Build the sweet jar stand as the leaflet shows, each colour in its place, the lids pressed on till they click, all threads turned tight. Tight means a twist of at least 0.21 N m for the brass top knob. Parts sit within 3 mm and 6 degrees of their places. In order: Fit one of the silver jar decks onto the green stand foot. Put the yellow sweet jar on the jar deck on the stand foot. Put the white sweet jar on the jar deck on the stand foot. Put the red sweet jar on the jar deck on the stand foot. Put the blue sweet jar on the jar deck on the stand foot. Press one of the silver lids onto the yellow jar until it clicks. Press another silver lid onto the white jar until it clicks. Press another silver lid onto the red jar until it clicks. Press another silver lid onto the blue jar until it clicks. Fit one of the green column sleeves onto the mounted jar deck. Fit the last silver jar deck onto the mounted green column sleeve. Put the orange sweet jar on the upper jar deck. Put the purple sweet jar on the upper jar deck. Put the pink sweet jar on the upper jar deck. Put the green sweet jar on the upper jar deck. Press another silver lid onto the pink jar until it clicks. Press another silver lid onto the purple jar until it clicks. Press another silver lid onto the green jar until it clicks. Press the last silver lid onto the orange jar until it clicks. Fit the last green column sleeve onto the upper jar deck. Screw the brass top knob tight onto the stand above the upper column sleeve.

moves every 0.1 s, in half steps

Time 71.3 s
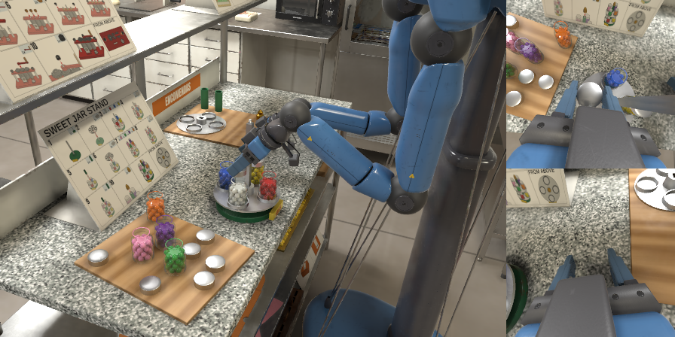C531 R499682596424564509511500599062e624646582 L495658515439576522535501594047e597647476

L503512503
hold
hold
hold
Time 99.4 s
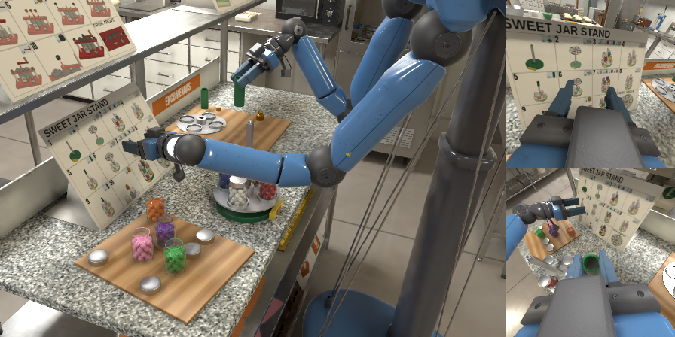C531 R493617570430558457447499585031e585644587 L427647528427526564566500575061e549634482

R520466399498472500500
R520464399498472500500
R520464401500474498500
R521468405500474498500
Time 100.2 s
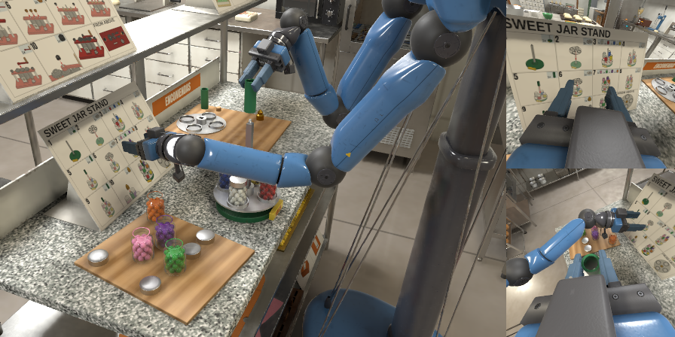C531 R502606531450557435421500561031e572640577 L427647528427526564566500575061e549634482

R505510478500494500500
R502510491
hold
hold
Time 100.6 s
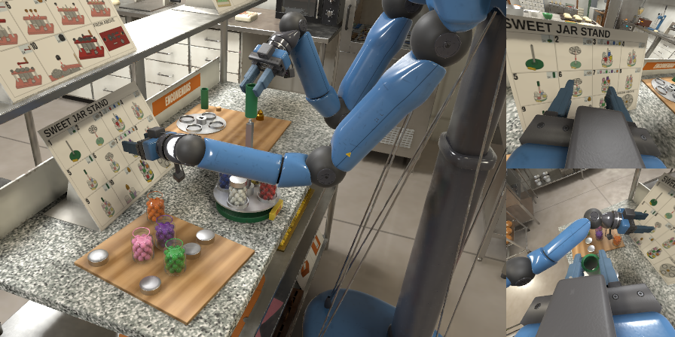C531 R502607528452557434419500559031e573640576 L427647528427526564566500575061e549634482

R500498500500498500500
hold
hold
hold
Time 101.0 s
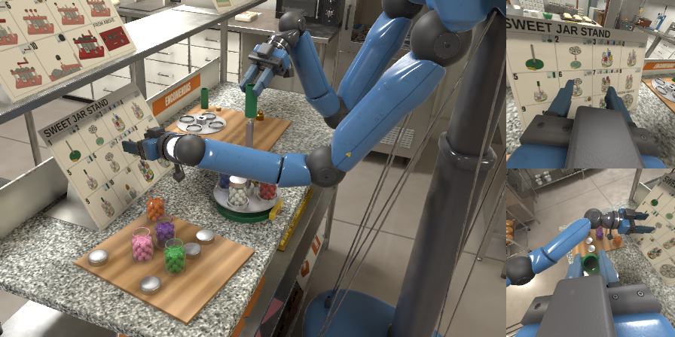C531 R502607528452558434419500558031e573640576 L427647528427526564566500575061e549634482

R502500502498500502500
hold
R502500500497500503500
hold
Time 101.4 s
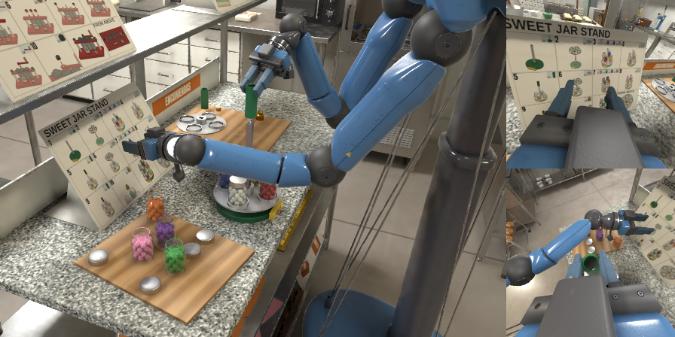C531 R503607528451555433419500558031e575641577 L427647528427526564566500575061e549634482

R500500500496502501500
R500500502497502503500
R502500502497500503500
hold
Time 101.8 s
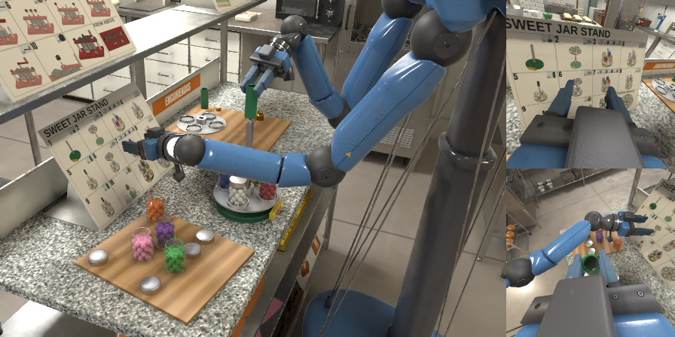C531 R503608528450553432419500559031e577642577 L427647528427526564566500575061e549634482

R502500500497500503500
hold
R500500500497500503500
hold
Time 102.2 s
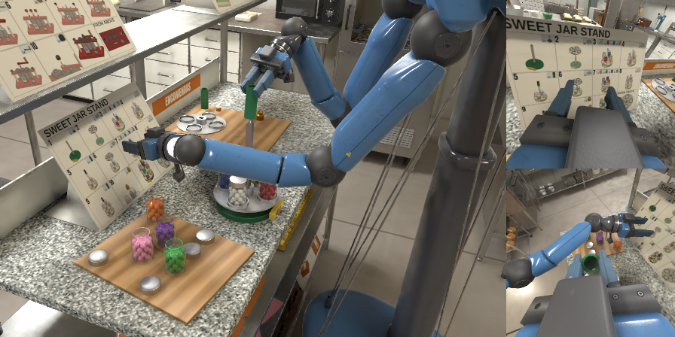C531 R503608528449551430419500559031e579642578 L427647528427526564566500575061e549634482

R502500500497500503500
R502500500
R502504502498500500500
R500506502498500500500
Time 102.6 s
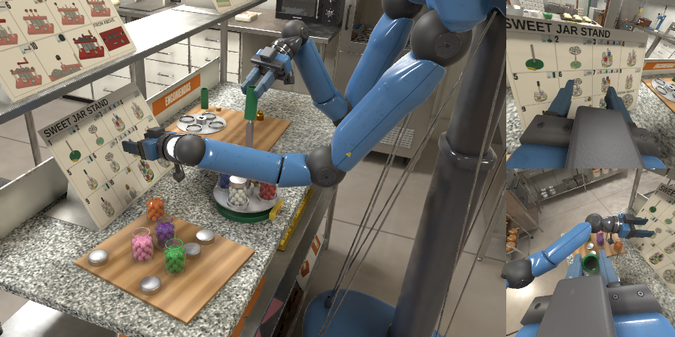C531 R503609528449549429419500559031e580643578 L427647528427526564566500575061e549634482

R500508500
R500508500
R500510500
R500510500
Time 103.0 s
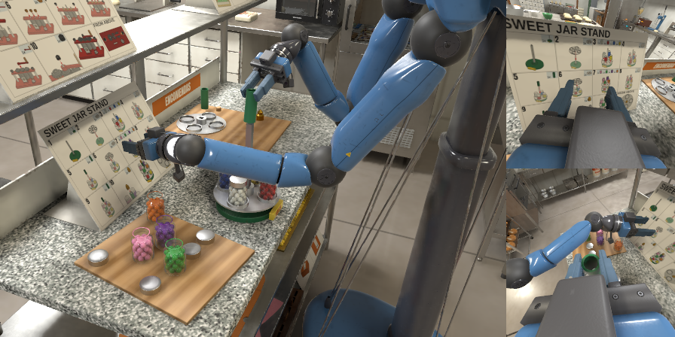C531 R503611528449549429419500559031e583644579 L427647528427526564566500575061e549634482

R502510500
R502510500
R500510500
R500510500
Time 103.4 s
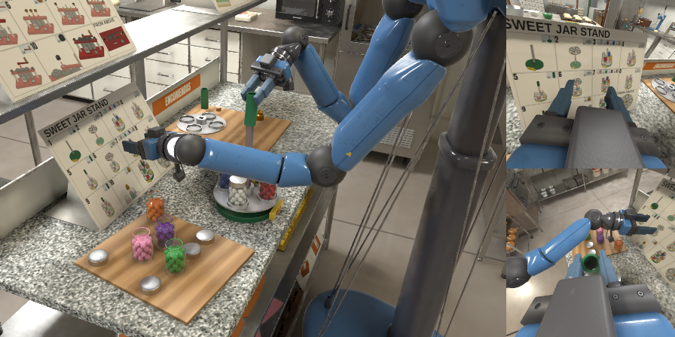C531 R503613528449549429419500559031e585644579 L427647528427526564566500575061e549634482

hold
hold
R500500500
hold
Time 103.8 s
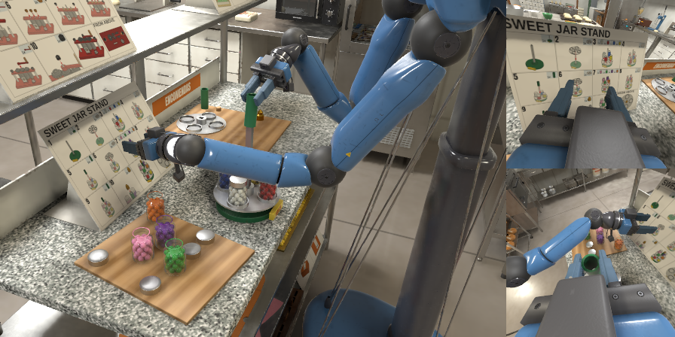C531 R503614528449549429419500559031e585645579 L427647528427526564566500575061e549634482

hold
hold
R498516500
R498536500
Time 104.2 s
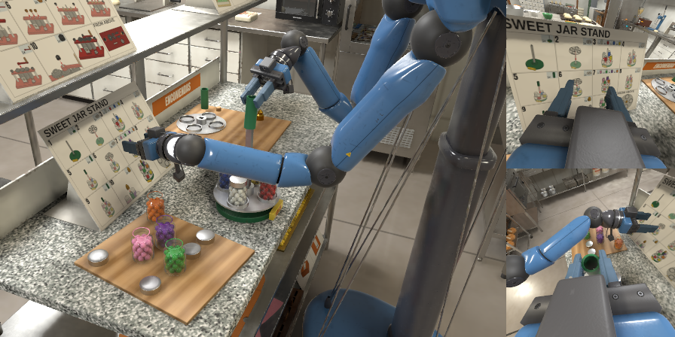C531 R503615528449549429419500559031e587645580 L427647528427526564566500575061e549634482

R500554498
R500568500500500502500
R500586502
R503588503
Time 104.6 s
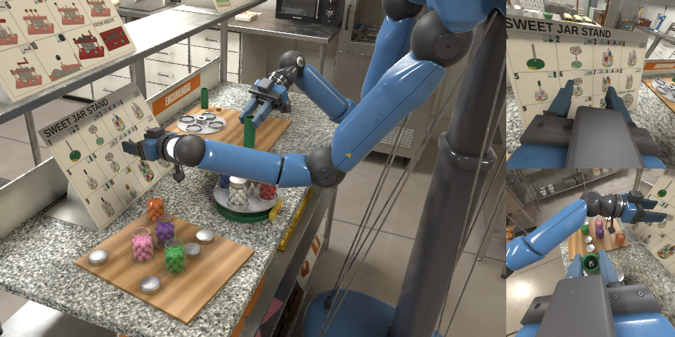C531 R502629527448548429419500559031e597647582 L427647527427526564566500575061e549634481

R503580505
R504580507
R504578507 L500498502
R504576507
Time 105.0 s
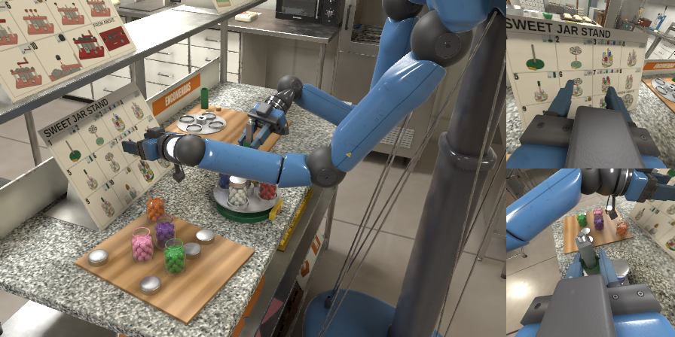C531 R502649527448548429419500559031e606647583 L427647527427526564566500575061e549634482

R504566507
R504554507
R504542507
R504530507500500500519
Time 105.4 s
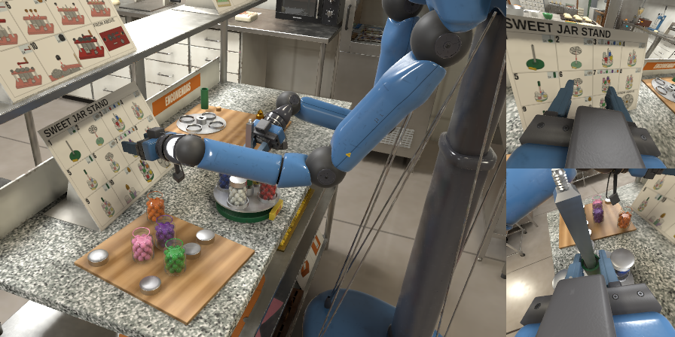C531 R502660527448548429419500559031e609647584 L427647527427526564566500575061e549634482

R504516507
hold
hold
hold
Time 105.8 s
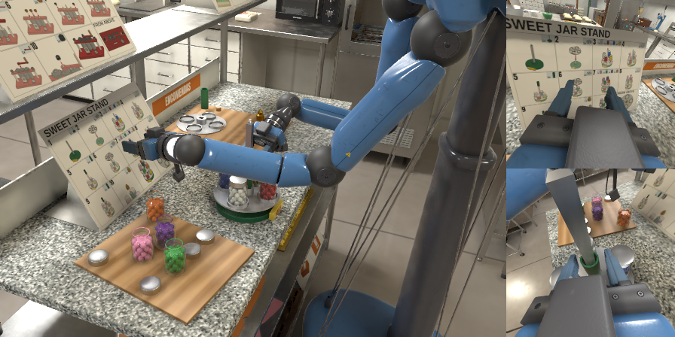C531 R503661528448548429419500559050e610647584 L427647528428526564566500575061e549634482

hold
hold
hold
hold
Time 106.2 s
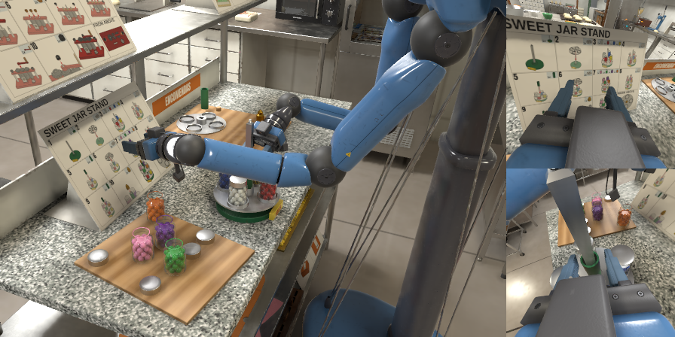C531 R503661528448548429419500559050e610647584 L427647528427526564566500575061e549634482

hold
R500500500
hold
R500498498
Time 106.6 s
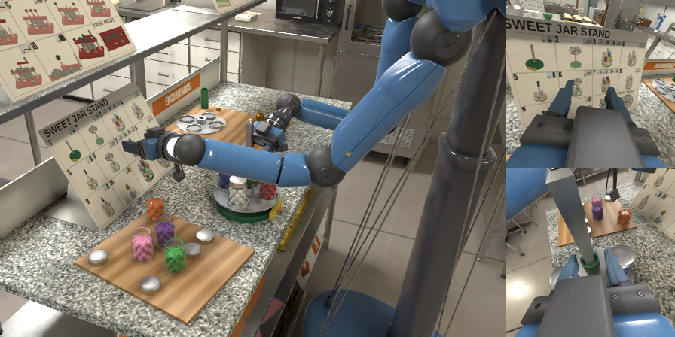C531 R503661528448548429419500559050e610647584 L427647528427526564566500575061e549634482

hold
R500500500
R501498504
R509490514
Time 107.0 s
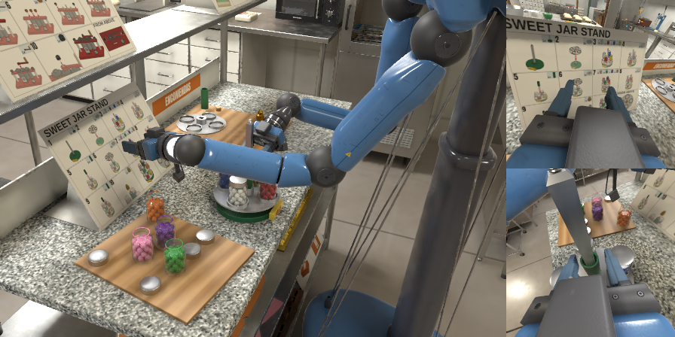C531 R503660528448548429419500559050e610647584 L427647528427526564566500575061e549634482

R519482529500500498512
R522476542500504498500
R517474556502510500500
R501480566502520500500
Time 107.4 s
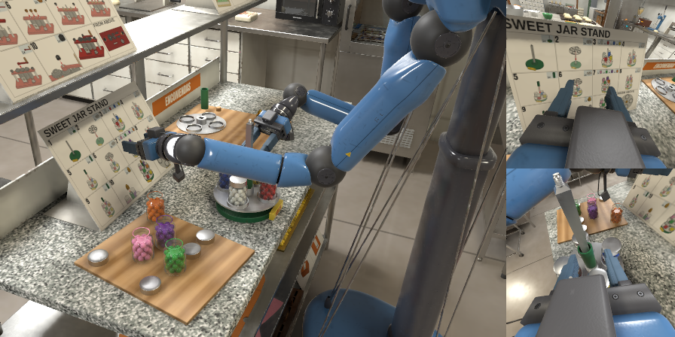C531 R506655539445549432422500563054e615647584 L427647528428526564566500575061e549634482

R484488573502528498500
R472494576503534497500
R466500575503536497500
R464504574502538498500
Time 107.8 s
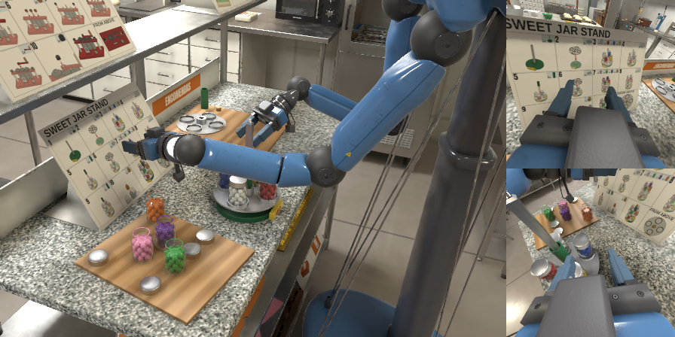C531 R500654556431551449441500581062e618647583 L427647528427526564566500575061e549634482

R466508574502538498500
R467512573503538497500
R467514573503538497500
R467514573503538495500
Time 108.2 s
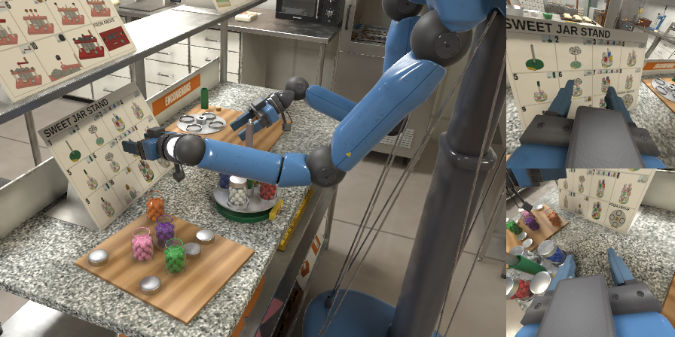C531 R493657572421554471466500594062e617647583 L427647528427526564566500575061e549634482

R469516573501538496500
R469516573502538498500
R469516573502538498500
R471516572501538496500
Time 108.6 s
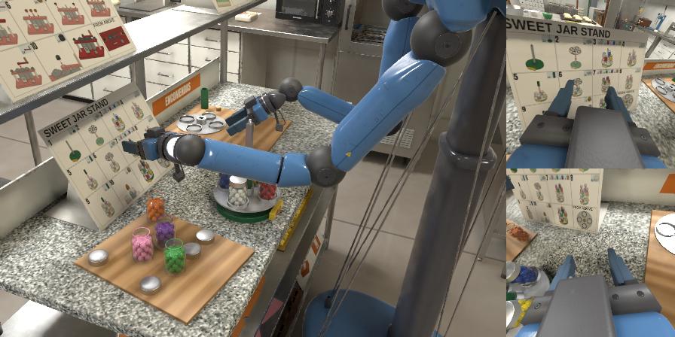C531 R486661588417556495494500600062e613647583 L427647528427526564566500575061e549634482

R471516572501538496500
R473516570501536496500
R473518570501536496500
R473518570499538496500
